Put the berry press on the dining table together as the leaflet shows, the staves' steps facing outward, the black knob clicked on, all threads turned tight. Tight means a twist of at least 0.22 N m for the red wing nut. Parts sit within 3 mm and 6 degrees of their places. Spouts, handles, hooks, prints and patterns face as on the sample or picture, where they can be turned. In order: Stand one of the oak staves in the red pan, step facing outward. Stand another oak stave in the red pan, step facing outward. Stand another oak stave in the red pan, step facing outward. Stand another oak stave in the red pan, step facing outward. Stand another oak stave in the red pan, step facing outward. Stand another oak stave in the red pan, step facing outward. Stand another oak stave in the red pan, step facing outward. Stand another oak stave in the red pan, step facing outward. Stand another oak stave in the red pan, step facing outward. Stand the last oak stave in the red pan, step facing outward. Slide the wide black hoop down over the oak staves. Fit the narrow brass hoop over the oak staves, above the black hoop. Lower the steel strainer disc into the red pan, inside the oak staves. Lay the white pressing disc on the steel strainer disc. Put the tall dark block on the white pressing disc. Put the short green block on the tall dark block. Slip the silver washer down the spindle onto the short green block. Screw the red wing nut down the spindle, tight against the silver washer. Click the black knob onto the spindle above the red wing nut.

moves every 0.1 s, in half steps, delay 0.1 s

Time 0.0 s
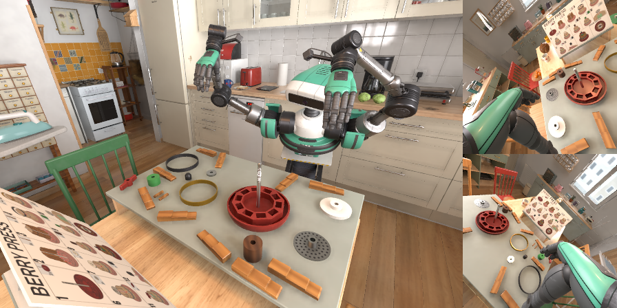C527 R478539479501600500462500408096t515488623i521606624m504606625r487607622l472604602e484563544 L570553406500600500538500593096t515512623i521394624m504394625r487393622l472396602e649551444

hold
R501496502 L501494502
R501484504e502486506 L501484504e493498495
R502470506498500501500e502472509 L502470506498500501500e491492492
R504458507e503462510 L504456507e492480496
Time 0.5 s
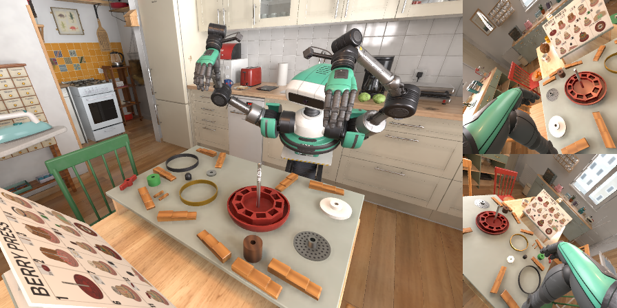C527 R478537480501600500462500408096t515488623i521606624m504606625r487607622l472604602e485562544 L570551406500600500538500593096t515512623i521394624m504394625r487393622l472396602e649551444

R504454507e503458503 L505452506e488472502
R503446503e505452496 L501446504e485466507
R500446500e505450496 L498446501e485460510
R500448500500500500500e504452499 L500448500e489458512
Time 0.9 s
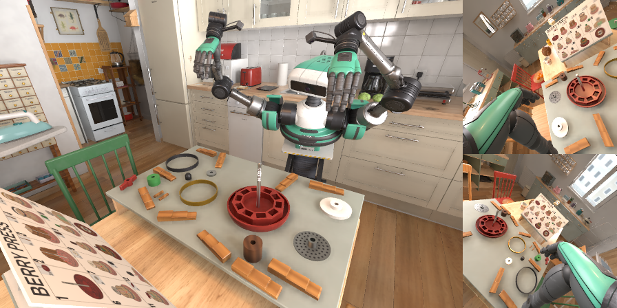C527 R479527481500600499462499408096t515488623i521606624m504606625r487607622l472604602e486553545 L571540408499600500538501593096t515512623i521394624m504394625r487393622l472396602e646545445

R501454502e503456503 L500454500e493460511
R501454502e503454503 L500454500498500501500e493460511
R500454500e505454503 L500454500e495458512
R499456498e504458502 L500458500e495460512
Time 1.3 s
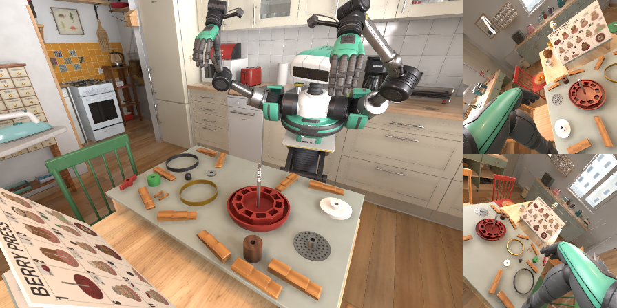C527 R479516481500600499461499408096t515488623i521606624m504606625r487607622l472604602e487542545 L571529408499600499538501593096t515512623i521394624m504394625r487393622l472396602e644536447

R500458497e504458502 L499460498e492462512
R500460497e503460503 L500460497e493460511
R500456500e504458502 L502456499e490458513
R500458500e504460502 L500458500e492460512
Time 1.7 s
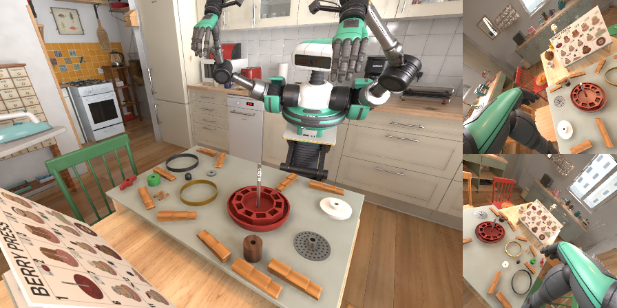C527 R479508481500600499462499408096t515488623i521606624m504606625r487607622l472604602e488533545 L571521407499600499538501593096t515512623i521394624m504394625r487393622l472396602e643528450

R500458500e504460502 L500460500500500500500e490460513
R500460497e506460500 L499462498e492462512
R500460497e504460499 L500460497e490464513
R500460497e504460499 L499460498500500500500e489464512
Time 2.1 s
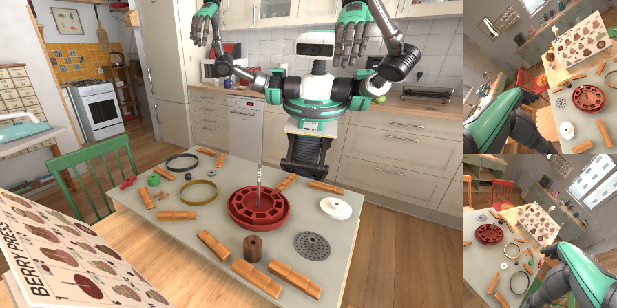C527 R479499481500600499461499408096t515488623i521606624m504606625r487607622l472604602e489524545 L571512407499600499538501593096t515512623i521394624m504394625r487393622l472396602e642520452

R499460498e506458500 L499460498e489462512
R499460498e506460500 L499460498e489464512
R499462498e506462498 L500464497e488468510
R499466496e504464499 L500468497502500499500e489472509
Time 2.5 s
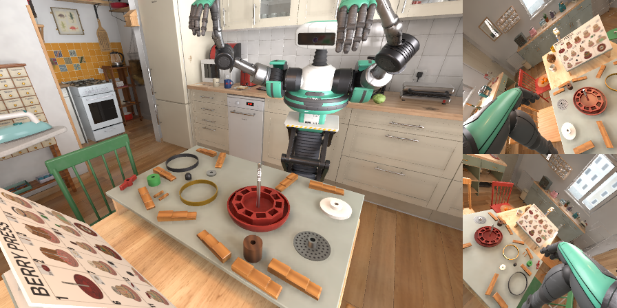C527 R479491480500600499461499408096t515488623i521606624m504606625r487607622l472604602e490516545 L570504407499600500538501593096t515512623i521394624m504394625r487393622l472396602e639512455

R499478496502500499500e500470506 L500478497e493478504
R500486497 L499488498e492490499
R499496498 L499498498e493502498
hold
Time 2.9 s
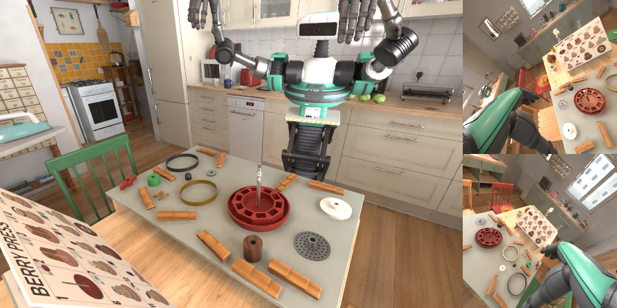C527 R479487480501600500462500408096t515488623i521606624m504606625r487607622l472604602e490509546 L570500406500600500538500593096t515512623i521394624m504394625r487393622l472396602e637508456

hold
hold
hold
E504507
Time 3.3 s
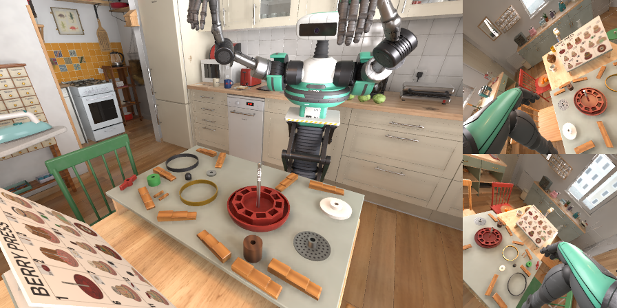C527 R478487479501600500462500408096t515488623i521606624m504606625r487607622l472604602e490510545 L570501406500600500537500593096t515512623i521394624m504394625r487393622l472396602e637509456

E516529
E533562
E549594
E558612
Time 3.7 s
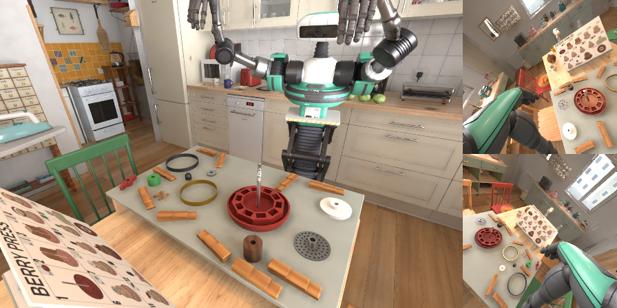C527 R478487479501600500462500408096t515488623i521606624m504606625r487607622l472604602e490510546 L570501406500600500538500593096t515512623i521394624m504394625r487393622l472396602e637508456

E557609
E545586
hold
hold
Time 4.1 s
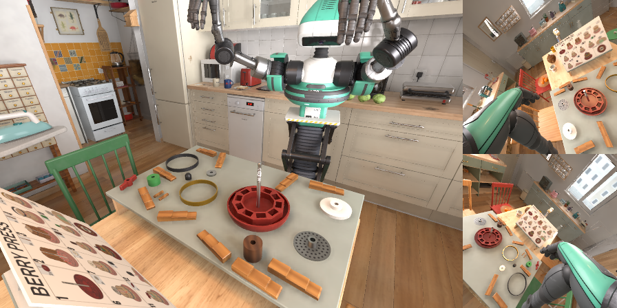C527 R478487479501600500461500408096t515488623i521606624m504606625r487607622l472604602e490510545 L570501406500600500538500593096t515512623i521394624m504394625r487393622l472396602e637508456

hold
hold
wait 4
Li501500500r500505501
Lm501500500r500528499l501515506
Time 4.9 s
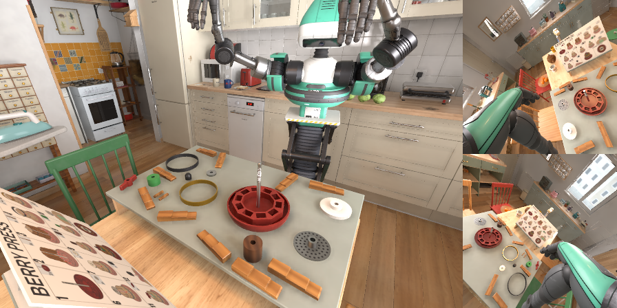C527 R478487479501600500462500408096t515488623i521606624m504606625r487607622l472604602e490509545 L570501406500600500538500593096t515512623i521394624m504394625r487393622l472396602e637508456

Li502500500m502500500r501560478l505546502
Lr502559452l507563478
Lr504535447l506548454
Ll503520458
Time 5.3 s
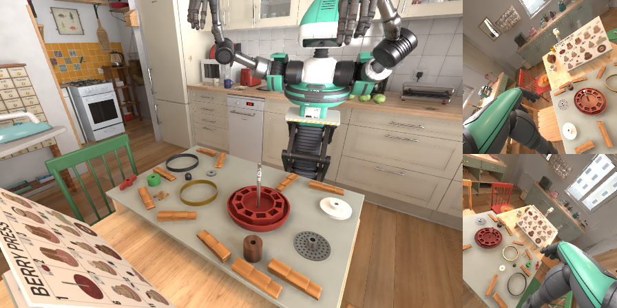C527 R478487479501600500462500408096t515488623i521606624m504606625r487607622l472604602e490509545 L570501406500600500538500593096t515512623i523395624m506394625r488451601l475442604e637508456

Lr500500488l501501479
Lr500500497l500499493
Ll500499497
Ri501500500r500495501 Ll501500498
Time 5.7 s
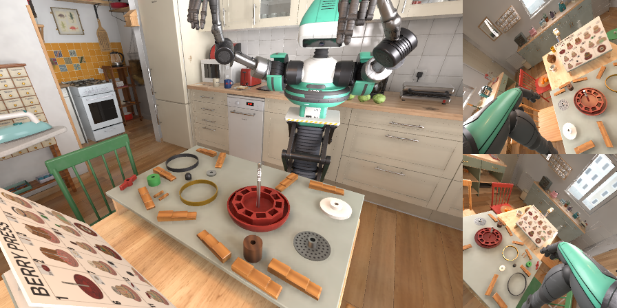C527 R478487479501600500462500408096t515488623i521606624m504606625r487607622l472604602e490509545 L570501406500600500538500593096t515512623i523394624m506394625r490460567l478461562e637508456

Rm501500500r500472499l501485506 Ll501500499
Ri502500500m502500500r501440477l505454502
Rr502441452l507437478
Rr505465447l506452454
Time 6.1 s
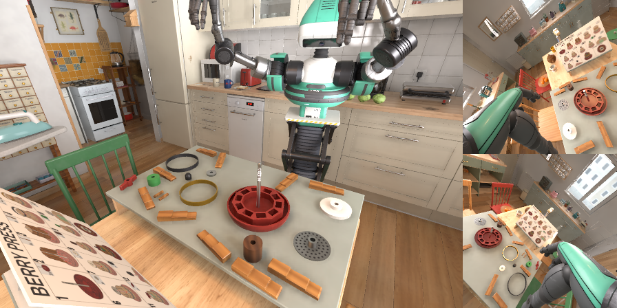C527 R478487479501600500462500408096t515488623i523605624m505606625r485559612l473572609e490509545 L570501406500600500538500593096t515512623i523394624m506394625r490460566l479461560e637508456

Rr503492467l504481457
Rr500499491
Rr500500498l501500495
Rr499500498l501500498 B501501499
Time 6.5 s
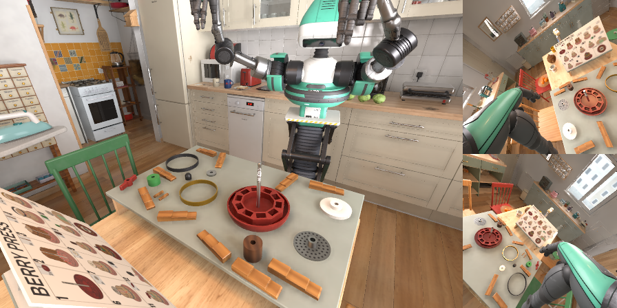C527 R478487479501600500461500408096t515488623i523606624m506606625r491539569l478539562e490509545 L570501406500600500538500593096t515512623i523394624m506394625r490460566l479461560e637508456

B504503495
B510506490
Rl500500499 B516509483
B522512477
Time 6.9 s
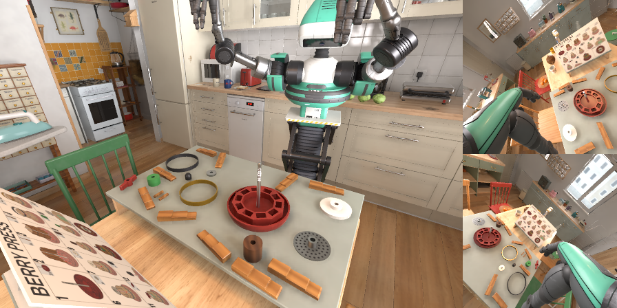C527 R478486480501600499460500408096t515488623i523606624m506606625r490540566l479539560e491509545 L568500405500600500539500592096t515512623i523394624m506394625r490460566l479461560e636508453

B527515471
R500502496 B532518467
B536520463
B538521460
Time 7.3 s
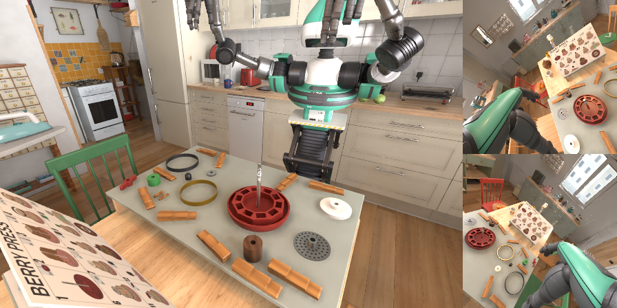C527 R474487478501600499452500412096t515488623i523606624m506606625r490540566l479539560e492510542 L557500395500600500547500588096t515512623i523394624m506394625r490460566l479461560e630508440

B540522458
B540523457
B540523458
B539521459
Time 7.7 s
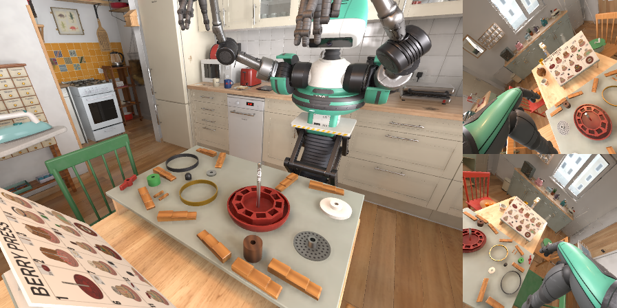C527 R468487476501600499442500419096t515488623i523606624m506606625r490540566l479539560e494510538 L541501384500600500557500582096t515512623i523394624m506394625r490460566l479461560e619508420

B537520461
B534519464
B530517469
B525514474
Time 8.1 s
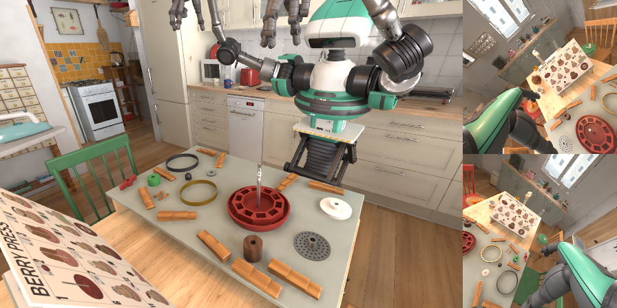C527 R462487474501600499433500425096t515488623i523606624m506606625r490540566l479539560e495510534 L525501375500600500566500575096t515512623i523394624m506394625r490460566l479461560e606508402

B519511480
B513508486
B507504492
hold
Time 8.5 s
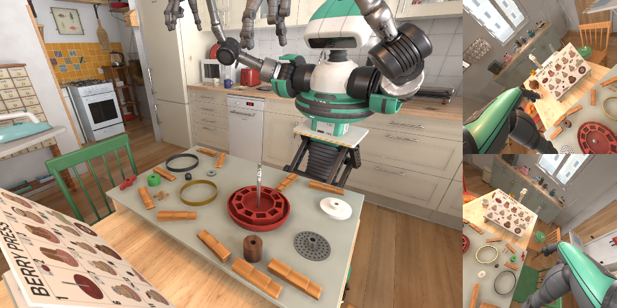C527 R460487474501600500429500429096t515488623i523606624m506606625r490540566l479539560e496510531 L517501371500600500570500572096t515512623i523394624m506394625r490460566l479461560e598508393

hold
hold
hold
hold
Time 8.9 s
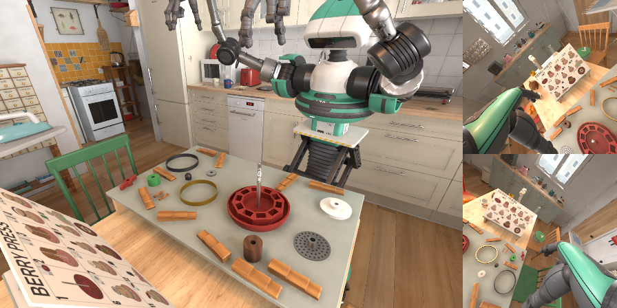C527 R460487475501600499429500429096t515488623i523606624m506606625r490540566l479539560e496510531 L517500373500600500570500571096t515512623i523394624m506394625r490460566l479461560e597508393

hold
hold
hold
hold
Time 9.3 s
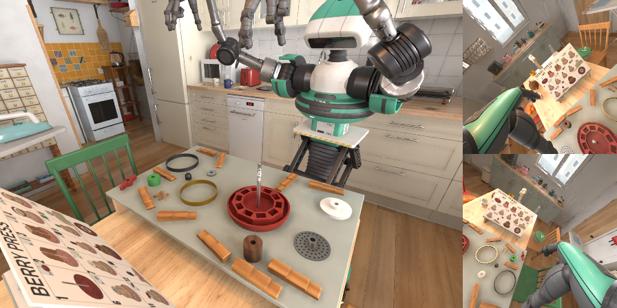C527 R460487474501600499429500429096t515488623i523606624m506606625r490540566l479539560e496510531 L517501372500600500570500571096t515512623i523394624m506394625r490460566l479461560e597508392

R511506492499498504500t500505501i501491501m500494500e500504511 L500512494t500495501i501509501m500506500
R523516480499496507500t500511501i501486501m500489500e500510523 L499528487501498501500t500489501i501514501m500511500e520512480
R540528463497490514500t500511501i500486501m500488500e497522528 L499554476503498503500t500489501i500514501m500512500e534522463
R558540448494486520500t500513500i500489500m500488500 L500576466504498504500t500487500i500512500m500512500e537540455
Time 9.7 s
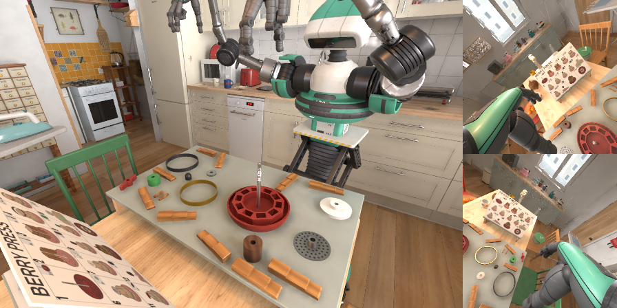C527 R462489472497600499431497428086t515495624i524594626m506598625r490540566l479539560e496511533 L516504371499600500569500572086t515505624i524406626m506402625r490460566l479461560e598510391

R575554434491484525500t500512500i500488500m500488500 L499602456506496506500t500488500i500512500m500512500e533566451
R584560425491482528500t500513500i500489500m500488500 L496614450507494507500t500487500i500511500m500512500e533578456
R588562421491480531500t500513500i500489500m501488500 L495618449507494507500t500487500i500505500m500512500e533576462
R589566420491480531500t500511500i500495500m501489500 L496618450507496507500t500496500i500505500m500505500e531576469
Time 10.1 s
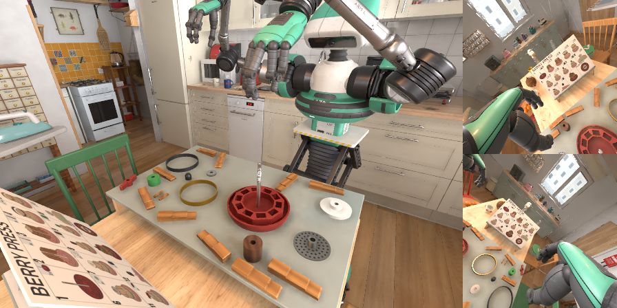C527 R477500458478597492442481421057t515510624i524580626m506584625r490540566l479539560e495517539 L515525362495600504567500574057t515490624i524420626m506416625r490460566l479461560e605521381

R588568421490480530500t500503500i500495500m500495500 L496620450506496506500t500497500m500505500e528580477
R588564421490480530500t500502500i500498500m500496500 L496616450504496507500t500502500i500501500m501500500
R588566424491480528500t500502500i500497500 L496618450504494507500t500489499i499505499m500506499r500500499l500500499
R588566424493480530500t501514498i499493499m500492498r500501498l500501498 L497618449506494509500t500499500i500501500m500502500r500499500
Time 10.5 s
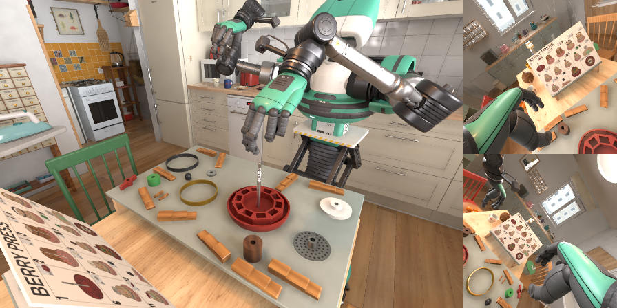C527 R494513441458589482459464416043t515517624i524575626m506575625r490540566l479539560e493522538 L514550352490599508565500576049t515486624i524423626m506422625r490460566l479461560e611537376

R587566423491480531500t500501500i500499500m500499500r500501500l500501500 L496618448507494507500t500492499i500505499m500504499
R587566420491480531500t500499500i500502500m500501500 L496620448507496507500t500502500i500498500m500499500r500500501
R587566423490480530500r500500501l500499501 L495620449504496507500
R587566423491480531500 L496620450504494507500e508542506
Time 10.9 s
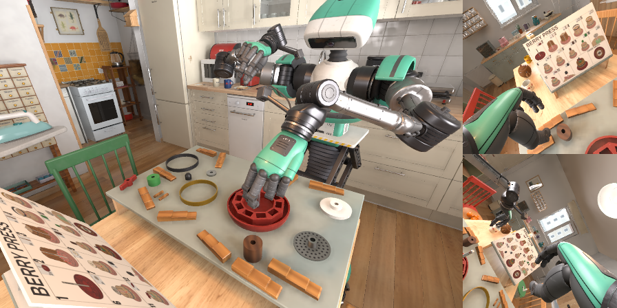C527 R511526424443577471480453414038t515521624i524573625m506573625r490541566l478540559e491524525 L513575341485598512562500578040t515480624i523425625m506425625r490460566l479461559e615549376

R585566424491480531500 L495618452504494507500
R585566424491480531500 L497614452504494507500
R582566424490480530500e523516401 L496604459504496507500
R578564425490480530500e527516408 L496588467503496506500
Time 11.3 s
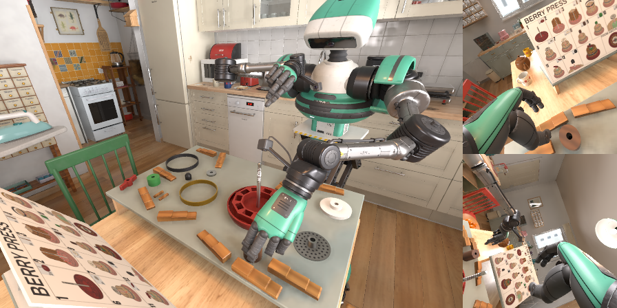C527 R528540408432561459504446416040t515520624i524574625m506574625r490540566l478539560e492528504 L513599331481597515559499581044t515482624i523423625m506424625r490460567l479461559e615558378

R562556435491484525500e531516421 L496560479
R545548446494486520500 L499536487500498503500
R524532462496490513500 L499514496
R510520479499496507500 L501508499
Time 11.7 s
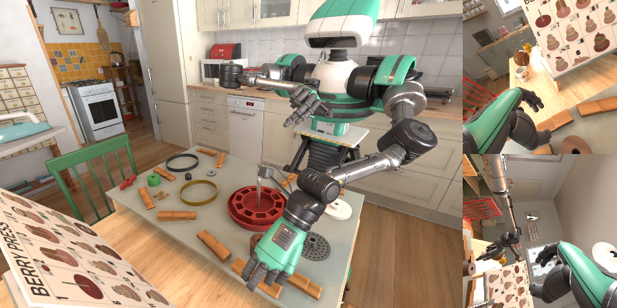C527 R540550394428547448522445420040t515520624i524574625m506574625r490540566l478539560e498531487 L512611327478596516558500581044t515482624i523423625m506424625r490460567l479461559e611561381

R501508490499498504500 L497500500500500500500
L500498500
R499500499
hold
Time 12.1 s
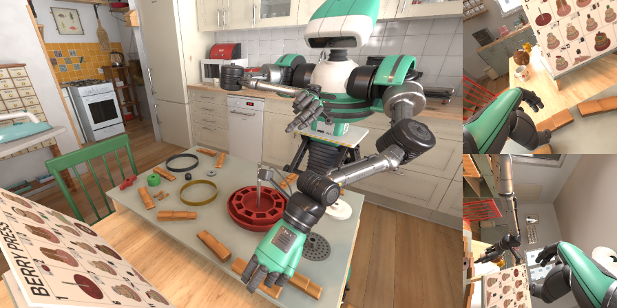C527 R540552392428544447524445420040t515520624i524574625m506574625r490540566l478539560e499532485 L512611327478596516558500581044t515482624i523423625m506424625r490460567l479461559e611562381

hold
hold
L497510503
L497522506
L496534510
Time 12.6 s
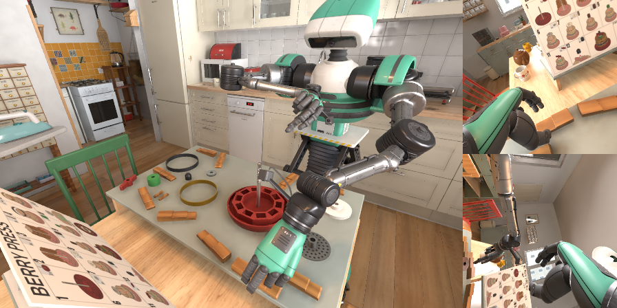C527 R540552392428544447524445420040t515520624i524574625m506574625r490540566l478539560e499532485 L512613327478596516558500581044t515482624i523423625m506424625r490460567l479461559e611562381

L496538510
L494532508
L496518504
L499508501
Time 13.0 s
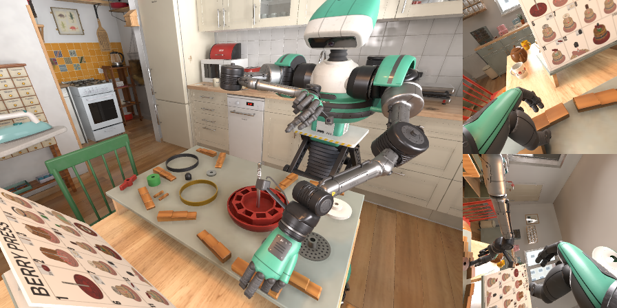C527 R540552392428544447524445420040t515520624i524574625m506574625r490540566l478539560e499532485 L511619329478596516558500581044t515482624i523423625m506424625r490460567l479461559e609564383

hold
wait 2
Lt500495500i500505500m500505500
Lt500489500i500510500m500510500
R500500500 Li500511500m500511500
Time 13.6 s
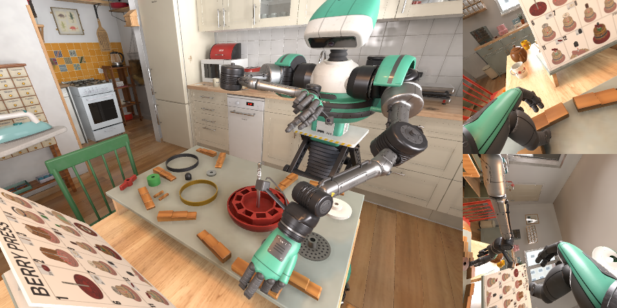C527 R540552392428544447524445420040t515520624i524574625m506574625r490540566l478539560e499532485 L511619329478596516558500581043t515482624i523424625m506425625r490460567l479461559e609564384

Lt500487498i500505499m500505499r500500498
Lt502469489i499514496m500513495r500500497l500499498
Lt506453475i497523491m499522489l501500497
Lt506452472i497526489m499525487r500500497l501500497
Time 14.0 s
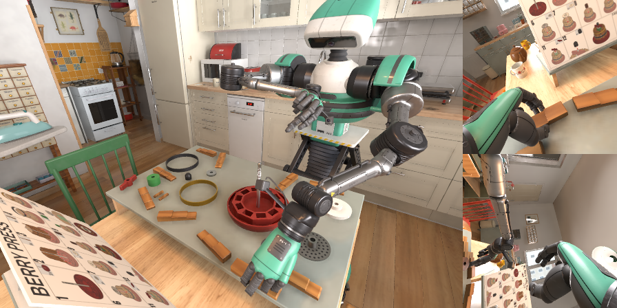C527 R540552392428544447524445420040t515520624i524574625m506574625r490540566l478539560e499532485 L511620329478596516558500581023t516472623i523433625m506433624r490460565l479461559e609564384

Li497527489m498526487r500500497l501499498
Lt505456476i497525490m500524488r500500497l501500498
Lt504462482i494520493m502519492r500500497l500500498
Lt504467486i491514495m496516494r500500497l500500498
